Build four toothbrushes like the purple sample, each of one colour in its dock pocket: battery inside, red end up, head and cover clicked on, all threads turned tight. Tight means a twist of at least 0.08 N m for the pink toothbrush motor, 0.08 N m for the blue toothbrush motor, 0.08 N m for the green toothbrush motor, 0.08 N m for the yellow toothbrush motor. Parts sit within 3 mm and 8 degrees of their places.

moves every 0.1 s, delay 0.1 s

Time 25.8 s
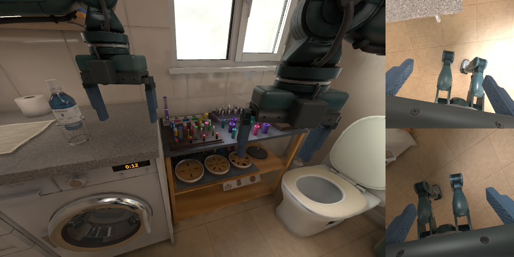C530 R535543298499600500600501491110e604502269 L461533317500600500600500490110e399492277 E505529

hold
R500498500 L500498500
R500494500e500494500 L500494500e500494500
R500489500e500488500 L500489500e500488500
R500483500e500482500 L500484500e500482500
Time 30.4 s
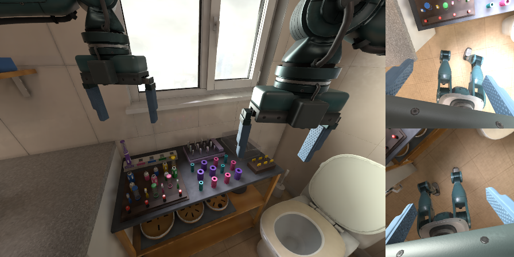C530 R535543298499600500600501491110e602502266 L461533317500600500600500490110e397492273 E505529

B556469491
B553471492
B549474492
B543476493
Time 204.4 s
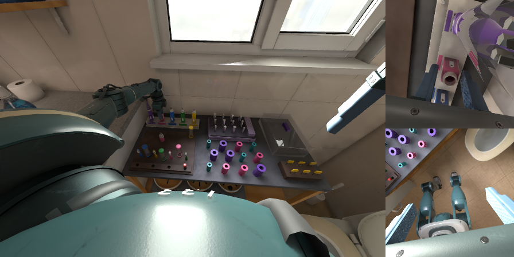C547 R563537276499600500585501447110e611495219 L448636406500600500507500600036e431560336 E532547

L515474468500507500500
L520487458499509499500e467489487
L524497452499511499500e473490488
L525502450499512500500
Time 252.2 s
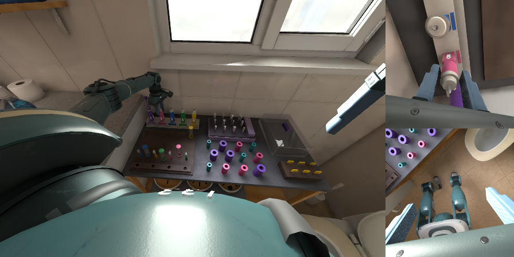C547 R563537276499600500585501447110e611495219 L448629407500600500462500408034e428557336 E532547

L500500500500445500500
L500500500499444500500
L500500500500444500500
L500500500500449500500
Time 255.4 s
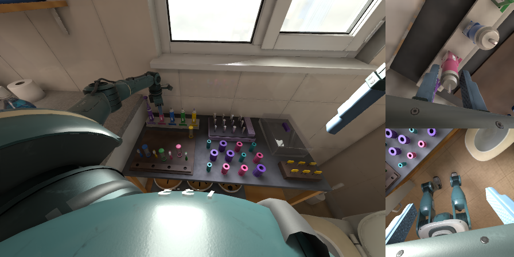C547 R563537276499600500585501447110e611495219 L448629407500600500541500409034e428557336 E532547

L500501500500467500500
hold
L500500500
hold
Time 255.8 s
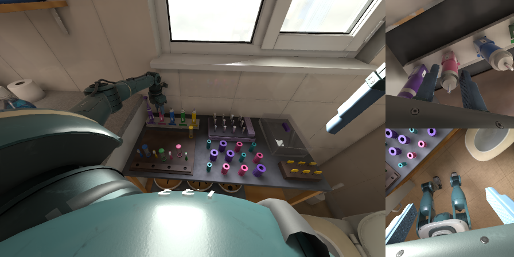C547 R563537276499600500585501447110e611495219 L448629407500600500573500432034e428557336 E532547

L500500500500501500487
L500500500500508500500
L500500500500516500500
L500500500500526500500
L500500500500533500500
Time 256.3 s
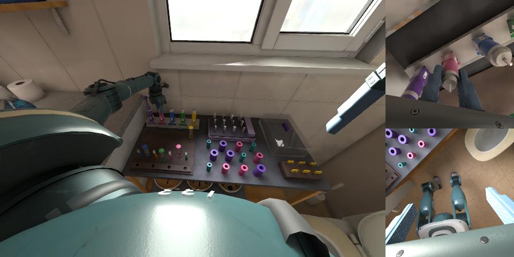C547 R563537276499600500585501447110e611495219 L448629406500600500561500421025e428557336 E532547

L500500500500536500500
L500500500500536500500
L500499500500534500500
L500499500500532500500
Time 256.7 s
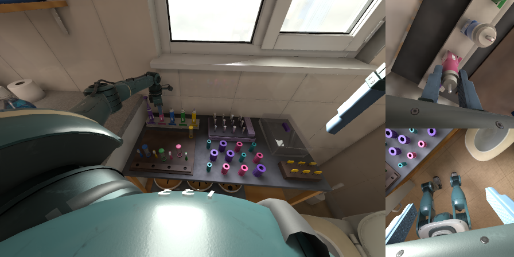C547 R563537276499600500585501447110e611495219 L448629406500600500520500402025e428558336 E532547

L500499500500531500500e500497501
L501499500500530500500
L501499500500519500500
L501500500500507500500
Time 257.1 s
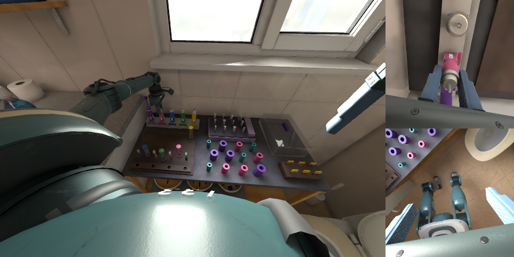C547 R563537276499600500585501447110e611495219 L448629407500600500471500404025e428557336 E532547

L500500500
hold
L500500500500501500512
hold
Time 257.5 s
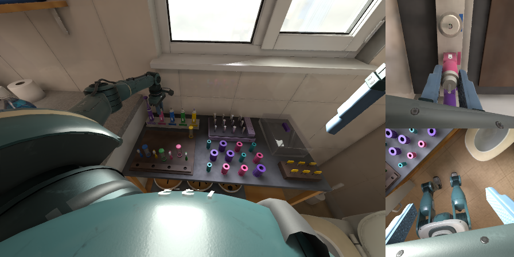C547 R563537276499600500585501447110e611495219 L448629407500600500470500405025e428557336 E532547

hold
hold
L500497500
L500483500
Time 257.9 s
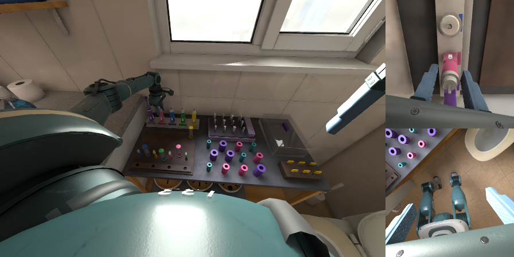C547 R563537276499600500585501447110e611495219 L448629407500600500469500405037e428557336 E532547

L501467498500499500500
L506462490500493500500
L512466479500486500500
L519482468500477500500e473489490
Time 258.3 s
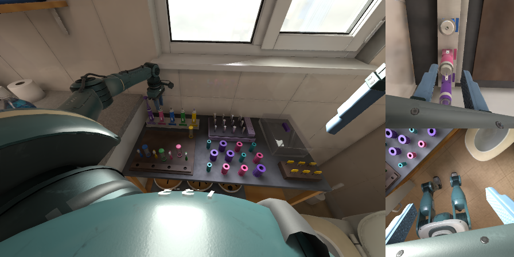C547 R563537276499600500585501447110e611495219 L450616404500600500475500403037e423553335 E532547

L524498459500469499500
L527508453499465499500
L528510452499465499500
L529511452499465500500
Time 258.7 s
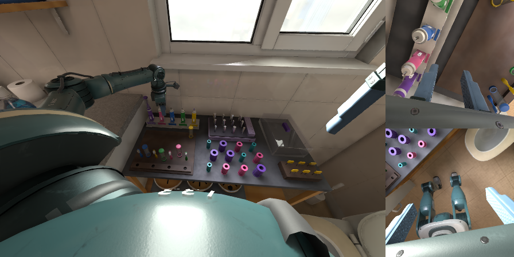C547 R563537276499600500585501447110e611495219 L460615386500600501520501402037e412550330 E532547

L529511451499465500500
L528511451499464499500
L528510452499464499500
L528510452499465499500
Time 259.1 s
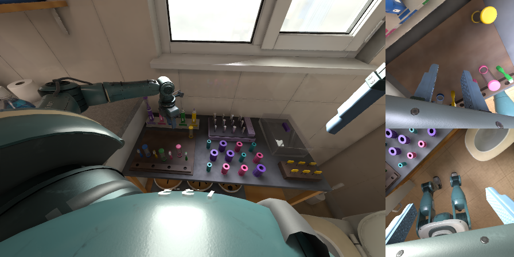C547 R563537276499600500585501447110e611495219 L472619365500600500566500425037e408552328 E532547

L529511451499465500500e507507503
L528511453500465500500
L527509456500467500500
L522508461499472500500
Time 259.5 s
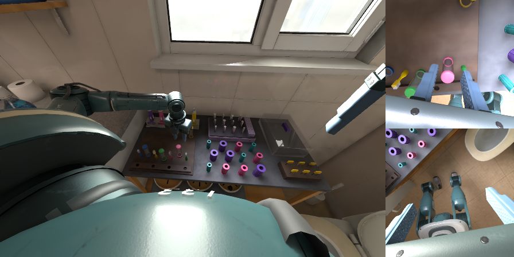C547 R563537276499600500585501447110e611495219 L483624345500600501594501466037e411555329 E532547

L516506472499479499500
L509503484500488499500
hold
hold
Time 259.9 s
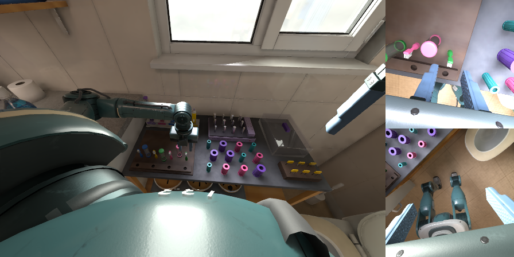C547 R563537276499600500585501447110e611495219 L489626334500600501600500491037e415560330 E532547

L500501501499500500500
hold
L500500500
L500502500500500500488
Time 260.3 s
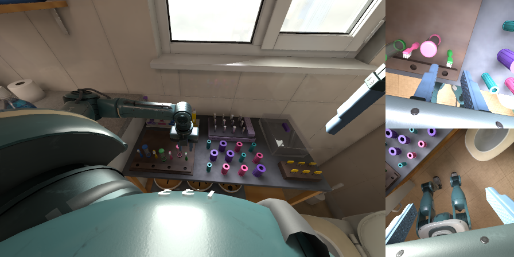C547 R563537276499600500585501447110e611495219 L489626334500600500600500491037e415560330 E532547

L499513500
L499527500
L500535500
L500536500
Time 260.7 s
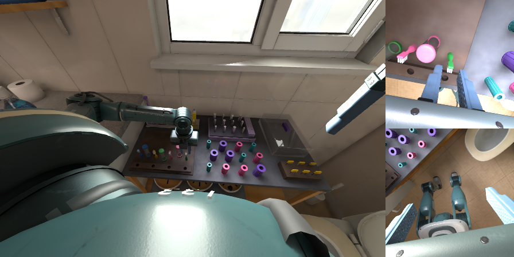C547 R563537276499600500585501447110e611495219 L489634335500600500600500491025e416562329 E532547

L500530500
L499522500e505506500
L500512500501500500500
hold
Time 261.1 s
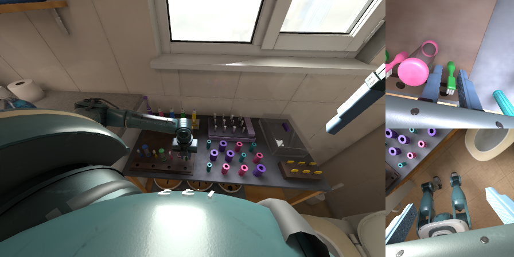C547 R563537276499600500585501447110e611495219 L489645334500600499600500491025e418567329 E532547

hold
hold
hold
L500500500500500500475
hold
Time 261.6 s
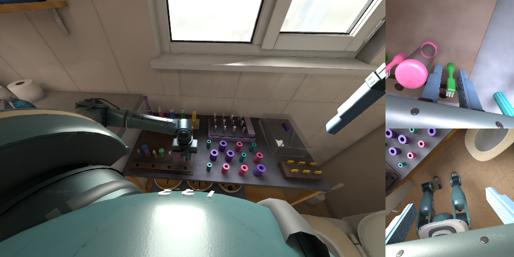C547 R563537276499600500585501447110e611495219 L489645335500600500600500491025e418567329 E532547

hold
hold
hold
hold
L500497500
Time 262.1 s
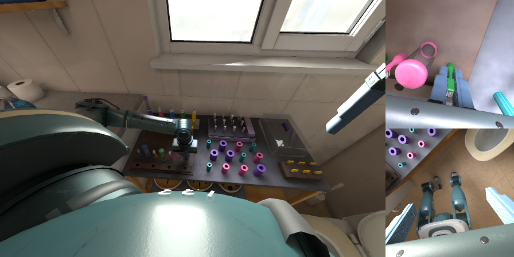C547 R563537276499600500585501447110e611495219 L489645335500600500600500491009e418567329 E532547

L500484500
L500469500
L500456503
L500451508
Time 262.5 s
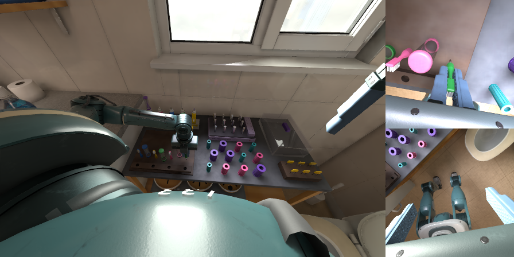C547 R563537276499600500585501447110e611495219 L489636335500600501600500491009e417564329 E532547

L498457521
L496466535
L496478545499499500500
L495486551
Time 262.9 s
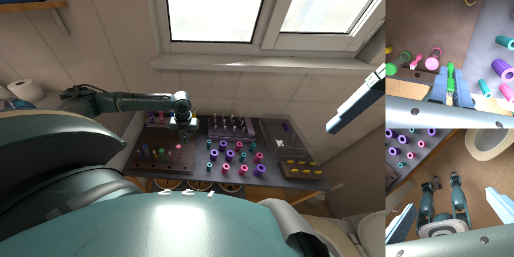C547 R563537276499600500585501447110e611495219 L488619345500600500600500491009e415557330 E532547

L495490552
L495490552e513494508
L495490553e515492509
L494490553e519494510
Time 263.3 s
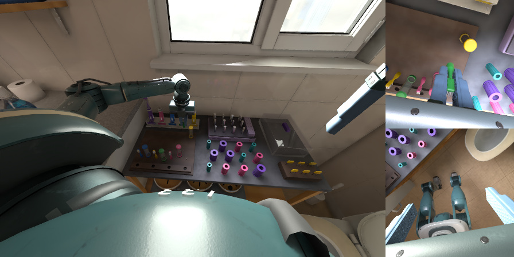C547 R563537276499600501585501447110e611495219 L486615368500600499600500492009e419555333 E532547

L494490553
L494490552
L495491549
L495493545
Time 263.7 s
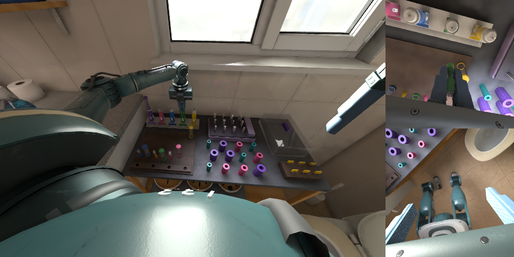C547 R563537276499600501585501447110e611495219 L484610390501600499600499492009e429553337 E532547

L496500534
L497506521
L499507509501500501500
L500503503
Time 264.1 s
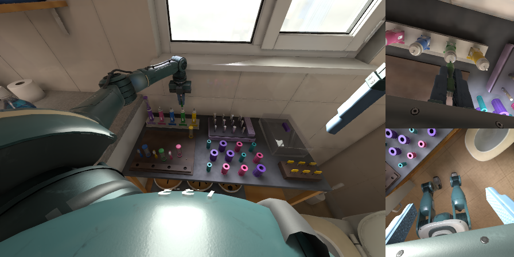C547 R563537276499600500585501447110e611495219 L482611403500600499600499492009e441552340 E532547

hold
hold
L500501500
L500503500
L500505500
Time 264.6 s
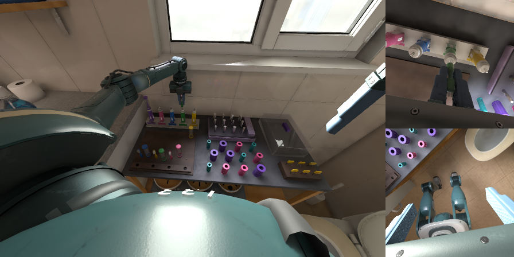C547 R563537276499600500585501447110e611495219 L483611403500600500600500492009e442552340 E532547

L500506500
L500506500
L500505500
L501503500
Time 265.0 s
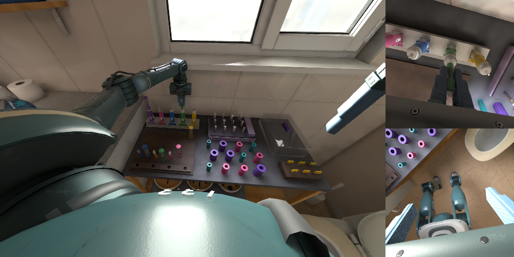C547 R563537276499600500585501447110e611495219 L483614403500600499600500492009e442553340 E532547

hold
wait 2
L500506500
L500510500
L500513499
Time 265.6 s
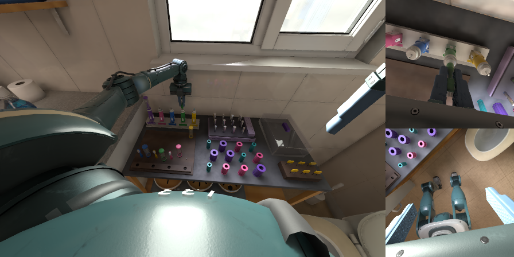C547 R563537276499600501585501447110e611495219 L483614403500600500600500492009e442554341 E532547

L499515500
L499517500
L499520499
L499520499499500501500
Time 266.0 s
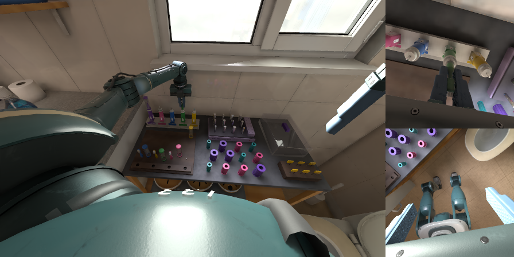C547 R563537276499600501585501447110e611495220 L483615404501600501600499492009e443555341 E532547

hold
hold
hold
L499508500499500500528
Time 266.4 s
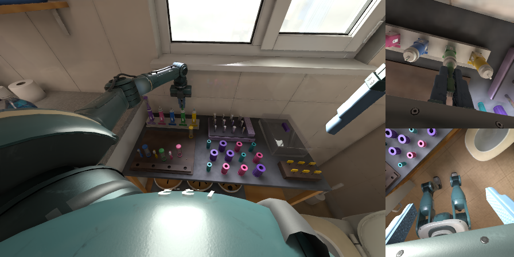C547 R563537276499600501585501447110e611495220 L483616404500600500600500493009e443555341 E532547

L499499500
L500484500
L499467496501501500500
L494472481501508500500e470488497
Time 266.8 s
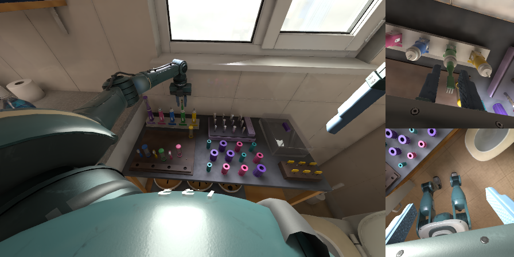C547 R563537276499600500585501447110e611495218 L483612403500600500600500492033e442554340 E532547

L488487465500515500500
L484503455499518500500
L484512451499520500500
L484517449499521500500
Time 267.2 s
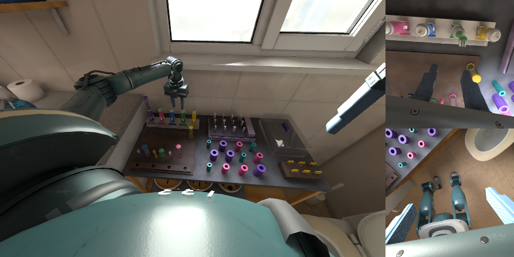C547 R563537276499600500585501447110e611495219 L477608388500600501596500472037e426551337 E532547

L484518449499521500500
L483517450499520500500
L483517450499520500500
L483518450499521500500
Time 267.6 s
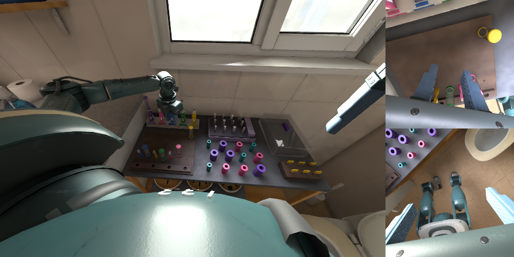C547 R563537276499600500585501447110e611495219 L470615366500600501583501444037e409551328 E532547

L484517450500521500500
L484517451500520500500
L485516454499518500500
L487513463499515500500
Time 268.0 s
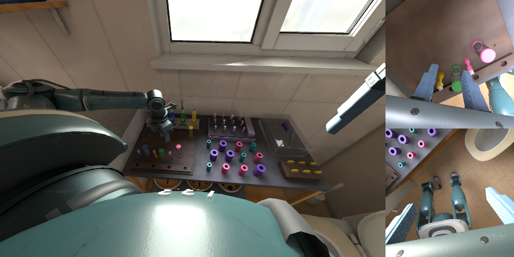C547 R563537276499600500585501447110e611495219 L462623343500600501560501420037e395547318 E532547

L490509472499512500500
L495505485
L499502495500502500500
hold
